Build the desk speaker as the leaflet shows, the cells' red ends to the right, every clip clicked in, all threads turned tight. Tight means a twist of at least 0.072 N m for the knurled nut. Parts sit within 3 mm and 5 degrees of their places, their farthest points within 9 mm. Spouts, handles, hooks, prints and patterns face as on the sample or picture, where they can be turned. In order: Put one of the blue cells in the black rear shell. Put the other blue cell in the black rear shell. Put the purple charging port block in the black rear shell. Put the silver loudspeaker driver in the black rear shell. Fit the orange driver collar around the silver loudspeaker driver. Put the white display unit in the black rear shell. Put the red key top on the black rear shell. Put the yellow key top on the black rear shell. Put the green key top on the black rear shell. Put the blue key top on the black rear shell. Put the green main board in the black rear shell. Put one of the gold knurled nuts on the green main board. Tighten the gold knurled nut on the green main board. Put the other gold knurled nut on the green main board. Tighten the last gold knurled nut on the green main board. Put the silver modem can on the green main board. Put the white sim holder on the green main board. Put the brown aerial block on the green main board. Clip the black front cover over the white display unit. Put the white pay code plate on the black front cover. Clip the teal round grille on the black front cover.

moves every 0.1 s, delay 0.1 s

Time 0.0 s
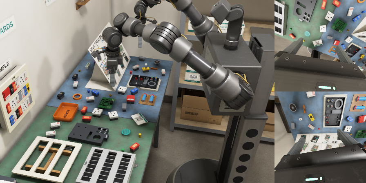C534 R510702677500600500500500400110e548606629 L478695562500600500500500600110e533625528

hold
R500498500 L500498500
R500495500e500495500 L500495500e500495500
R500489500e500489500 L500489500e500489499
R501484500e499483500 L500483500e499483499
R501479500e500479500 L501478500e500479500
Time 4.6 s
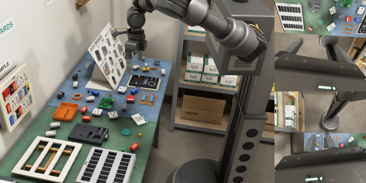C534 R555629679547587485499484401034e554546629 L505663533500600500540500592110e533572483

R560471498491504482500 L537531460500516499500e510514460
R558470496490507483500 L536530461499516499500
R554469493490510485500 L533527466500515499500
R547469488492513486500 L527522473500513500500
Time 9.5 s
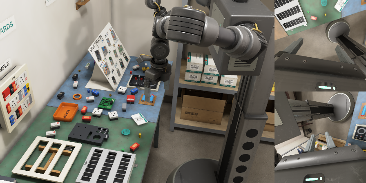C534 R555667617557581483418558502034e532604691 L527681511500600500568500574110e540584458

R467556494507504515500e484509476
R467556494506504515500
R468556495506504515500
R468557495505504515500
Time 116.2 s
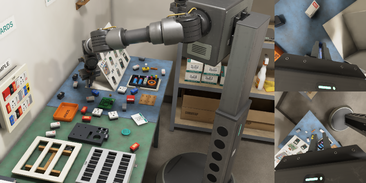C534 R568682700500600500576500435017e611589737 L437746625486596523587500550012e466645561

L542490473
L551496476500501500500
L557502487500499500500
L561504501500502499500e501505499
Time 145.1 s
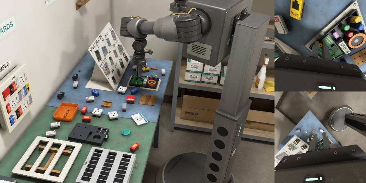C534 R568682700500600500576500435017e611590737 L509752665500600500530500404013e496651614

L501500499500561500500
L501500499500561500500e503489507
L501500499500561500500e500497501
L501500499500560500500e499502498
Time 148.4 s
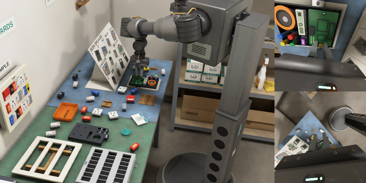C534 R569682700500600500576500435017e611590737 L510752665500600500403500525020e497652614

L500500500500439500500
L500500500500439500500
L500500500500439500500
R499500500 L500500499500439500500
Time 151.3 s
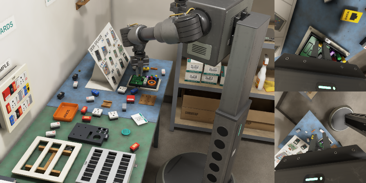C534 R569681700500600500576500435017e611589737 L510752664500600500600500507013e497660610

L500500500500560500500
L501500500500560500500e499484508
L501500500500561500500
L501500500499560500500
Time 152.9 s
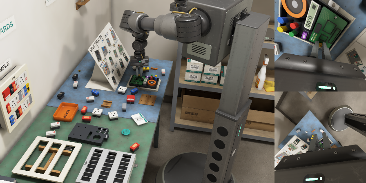C534 R569682700500600500576500435017e611589737 L510752665500600500400500509013e497644618

L500500498500560501500e500501500
L500500498500560501500e500500500
L500500498499561500500e501501500
L499500498499557500500
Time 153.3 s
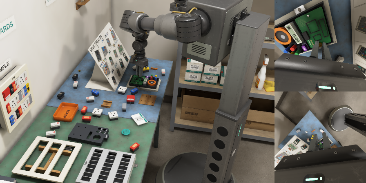C534 R569682700500600500576500435017e611589737 L510752665500600501439500579013e497644618

L499500498500538500500
L499500499500516501500
hold
hold
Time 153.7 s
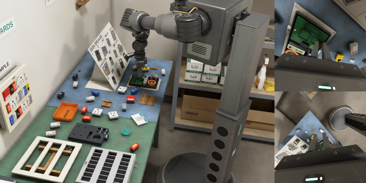C534 R569682700500600500576500435017e611589737 L510752665500600500489500599013e498643618

L500500499
L500500499500499500510
L500500499500499500507
hold
hold
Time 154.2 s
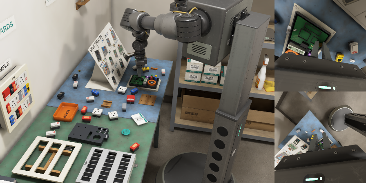C534 R569682700500600500576500435017e611589737 L510752664500600500489500599017e498643618

L499500500500488500500
L499500501500466500500
L500500500500448500500
L501500500500441500500
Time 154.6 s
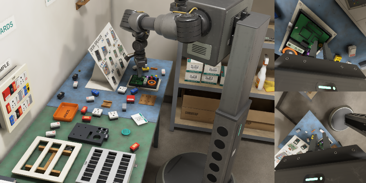C534 R569682700500600500576500435017e611589737 L510752664500600500470500595020e498645618

L500500500500440500500
L500500500500439500500
L500500499500439500500
L499500500500439500500
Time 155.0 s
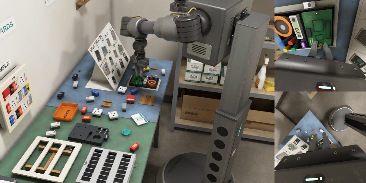C534 R569681700500600500576500435017e611589737 L510752664500600500410500544020e497651614

L500500500500440500500
L500500500500441500500
L500500500500440500500
L500500500500440500500
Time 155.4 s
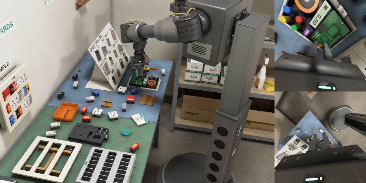C534 R569682700500600500576500435017e611589737 L510752664500600500407500463020e497657611

L500500499500439500500e501508497
L500500499500439500500e501505500
L500500500500440500500e500501500
L501500500500440500500e501500501
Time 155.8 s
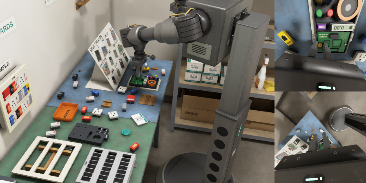C534 R569682700500600500576500435017e611590737 L510752664500600500464500407020e497661610

L500499500500439500500e500500500
L500500500500439500500e501501501
L500500500500440500500e500500500
L500500500500439500500e501500501
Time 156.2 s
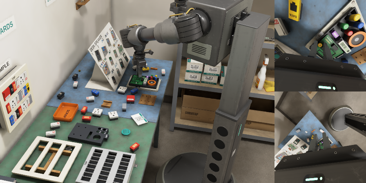C534 R569682700500600500576500435017e611590737 L510752664500600500544500410020e497661610

L500499500500439500500e501500501
L501500500500440500500e500499500
L501500500500439500500e500498501
L500500500500439500500
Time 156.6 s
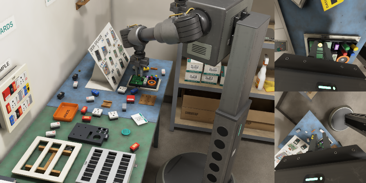C534 R569682700500600500576500435017e611589737 L510752664500600500596500471020e497661610

L500499500500451500500e501501501
L500500499500474500500
hold
hold
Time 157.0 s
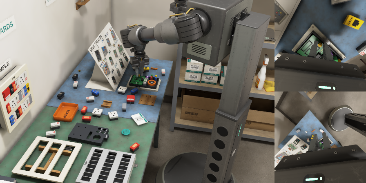C534 R569682700500600500576500435017e611590737 L510752665500600500594500534020e498661610

hold
L500500500500500500480
hold
hold
hold
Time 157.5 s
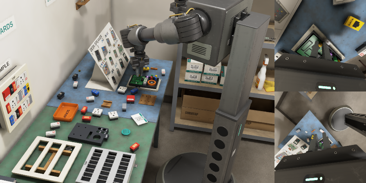C534 R569682700500600500576500435017e611589737 L510752664500600500594500535013e498662610

L500500500500513500500
L500500500500534500500
L500500500500552500500
L500500500500559500500
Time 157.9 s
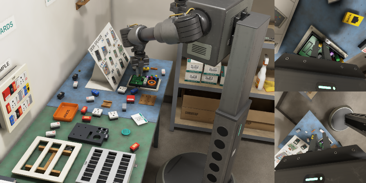C534 R569681700500600500576500435017e611589737 L510752664500600500599500516013e497660610

L500500500500560500500e498483507
L501500500500560500500
L501500500500560500500
L501500500500560500500
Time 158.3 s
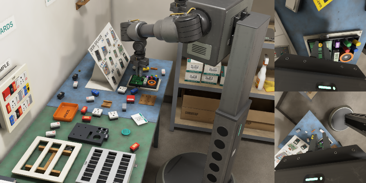C534 R569681700500600500576500435017e611589737 L510752664500600500579500439013e496654613

L501500500499561500500
L501500500499560500500
L501500499500561500500e503481510
L501500499500561500500e502486507
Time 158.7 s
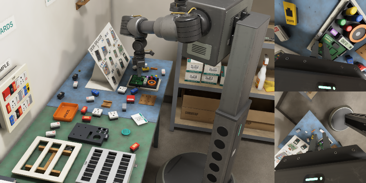C534 R568682700500600500576500435017e611589737 L510752665500600500510500400013e497649615

L501500499500561500500e501492503
L501500499500561500500e501497502
L500500499500561500500e501499501
L500500498500561500500e499502499
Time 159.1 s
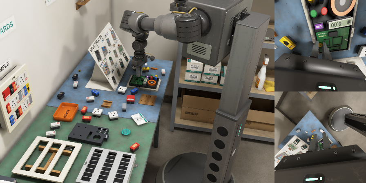C534 R569682700500600500576500435017e611589737 L510752665500600500433500426013e498645618

L500500498500560500500e499501499
L500500498500560500500e499499500
L500500498500560500500e500500501
L500500498500561500500e500501501
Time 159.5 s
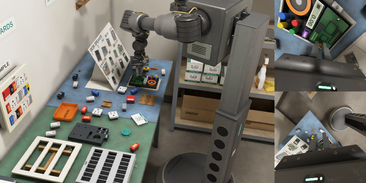C534 R569682700500600500576500435017e611589737 L510753665500600500400500498013e498644618

L500500498500561500500e499501499
L500500498500561500500e499502499
L500500499500561500500e500502500
L501500500500561500500
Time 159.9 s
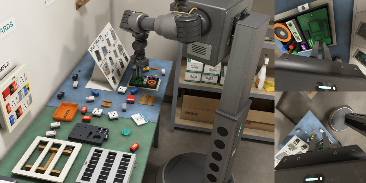C534 R569682700500600500576500435017e611590737 L509753664500600500431500572013e497645617

L502500500500550500500
L502500500499527500500
L501500499499509500500
hold
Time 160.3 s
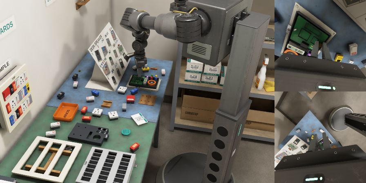C534 R569682700500600500576500435017e611589737 L510753665500600500488500599013e499642619

hold
L501500499500506500500
L501500499500512500500
L500500499500510500500
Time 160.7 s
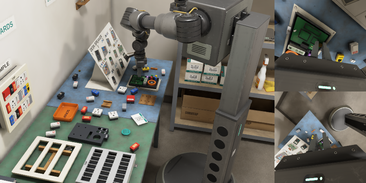C534 R569682700500600500576500435017e611589737 L510753665500600500492500600013e499642619

L500500499500505500500
hold
hold
L500500499500512500500
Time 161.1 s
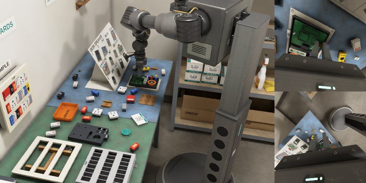C534 R569682700500600500576500435017e611589737 L510753665500600500501500600013e499641620

L500500499500521500500e501497502
L500500499500518500500
L500500499500509500500
hold
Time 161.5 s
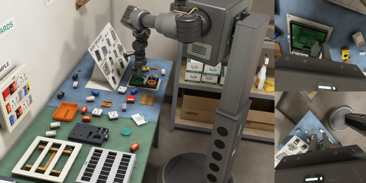C534 R569682700500600500576500435017e611590737 L510753665500600500519500598013e499640620

hold
L499500499500501500510
L499500499500500500507
hold
hold
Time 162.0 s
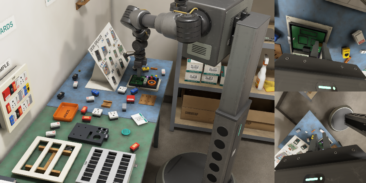C534 R569682700500600500576500435017e611590737 L510753664500600500522500598015e499640620

R500500500500500500513 L500499500
R500500500 L500493500
L500485500
L499472494500499500500
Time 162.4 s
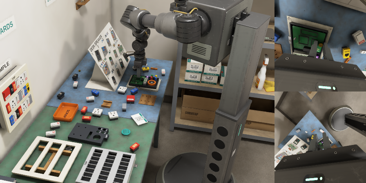C534 R569682700500600500576500435024e611590737 L510752664500600500521500598020e499640620

L497462486499497500500
L493456476500496500500
L491457467500496500500
L489458460500496500500
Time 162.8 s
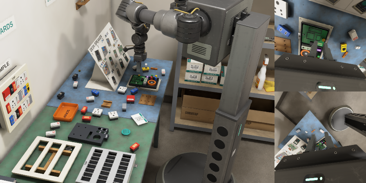C534 R569682700500600500576500435030e611590737 L508739660500600500518500598020e492628616

L489460458499497500500
L489461457499497499500
L489462457499497499500
L488462456500496500500
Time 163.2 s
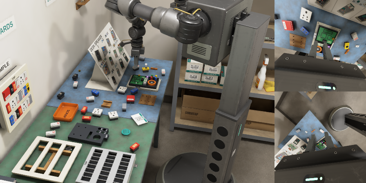C534 R569682700500600500576500435030e611590737 L504722643500600500514500599020e481613602

L488462456500496500500
L488462456499496500500
L489461456499496499500
L489461456499496499500
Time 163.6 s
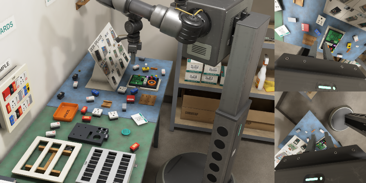C534 R569682700500600500576500435030e611590737 L500707626499600501509499600020e473600585

L489461456499496500500
L489463458499496500500e499469450
L489464460500496500500e502471448
L491470467500496500500
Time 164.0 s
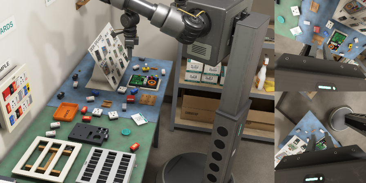C534 R569682700500600500576500435030e611590737 L495692609500600500504500600020e471588565

L493478475499497500500
L496487484
L497493492499499500500
L499497498
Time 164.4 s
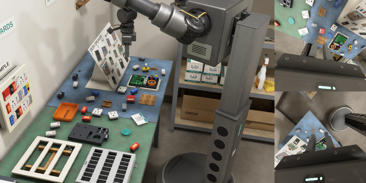C534 R569681700500600500576500435030e611590737 L493682598500600500499500600020e472582550

hold
hold
L500500499
hold
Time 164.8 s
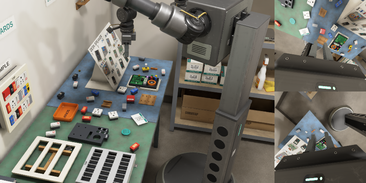C534 R569682700500600500576500435030e611590737 L492682598500600500499500600020e472581549

B502500503
B507500512
R499500500 B515500527
L498501500 B524501542
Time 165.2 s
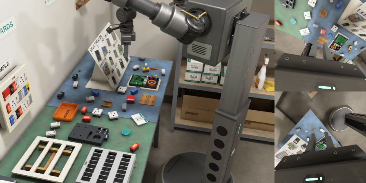C534 R565681700500600500577500437030e608590738 L491681596499600500497500600020e472581548

R494501500 L496502499 B531501554
B535502561
B540502569
B542503574
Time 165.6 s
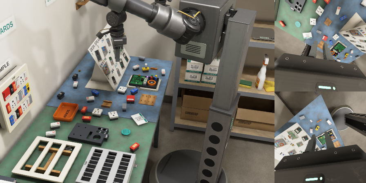C534 R534682698500600500587500450030e575590742 L479682583500600500480500598020e469581534

B543503574
L500500498500499500500 B542503572
B539503566
B535502561
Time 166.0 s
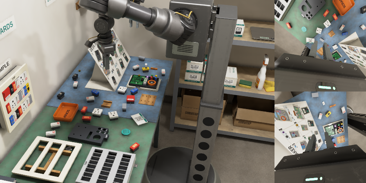C534 R496682688500600500596500471030e527590740 L468682564500600500458500591020e469581513

L501499500 B528502548
B522501537
L504498502 B515501525
B507501511
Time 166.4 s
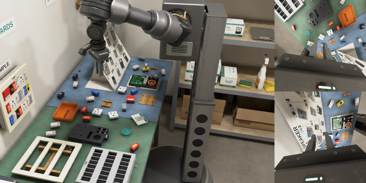C534 R474682677501600500599500484030e493590732 L463682550500600500446500584020e472581499

R503500502 L502499502500501500500
L502499502
hold
hold
